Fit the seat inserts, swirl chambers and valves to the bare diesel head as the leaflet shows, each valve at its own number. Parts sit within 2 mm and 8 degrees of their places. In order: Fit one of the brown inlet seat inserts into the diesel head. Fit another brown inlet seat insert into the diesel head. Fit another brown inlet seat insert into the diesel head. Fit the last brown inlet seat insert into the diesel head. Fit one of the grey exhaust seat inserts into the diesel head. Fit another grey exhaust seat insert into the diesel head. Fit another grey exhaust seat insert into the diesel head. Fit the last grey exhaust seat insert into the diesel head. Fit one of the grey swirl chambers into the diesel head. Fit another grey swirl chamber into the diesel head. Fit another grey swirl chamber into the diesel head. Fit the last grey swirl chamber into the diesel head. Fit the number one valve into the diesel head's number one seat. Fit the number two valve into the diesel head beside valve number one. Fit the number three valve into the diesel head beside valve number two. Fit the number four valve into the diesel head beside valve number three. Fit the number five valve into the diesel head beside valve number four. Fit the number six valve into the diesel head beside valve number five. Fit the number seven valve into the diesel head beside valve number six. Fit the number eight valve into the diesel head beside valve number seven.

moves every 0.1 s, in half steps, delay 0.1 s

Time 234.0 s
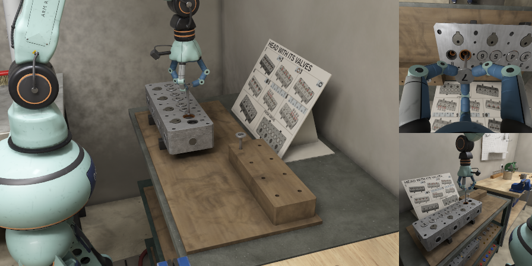C527 R488616552500600500519499598028t500477631i518510631m481511631e421504524

R501536499
R500538503
R499538504
R499538504
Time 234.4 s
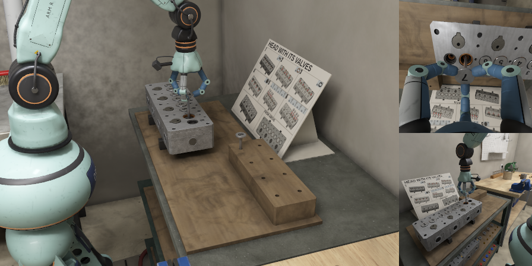C527 R488625552499600500516500599028t500477631i518510631m481511631e426506526

R499540504
R500540503
R501536501
R500532500t500518488i481487485m521485483
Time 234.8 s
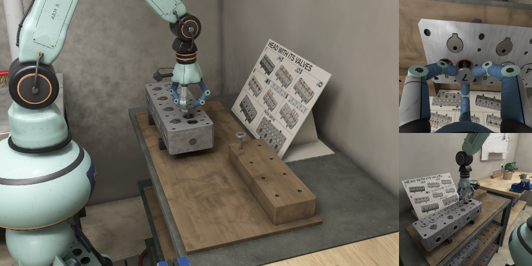C527 R488633553499600500516500599028t500477631i518510631m481511631e431509528

R500528500
R500518500
R500510500501500499500
hold
